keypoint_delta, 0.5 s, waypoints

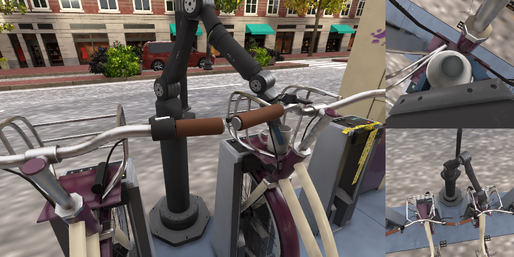R 333 325 637, 38 91 -18, -42 0 -91, 79. Camera 431, -1 40 91, 100 3 0

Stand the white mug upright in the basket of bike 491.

R500502500510501522489501477
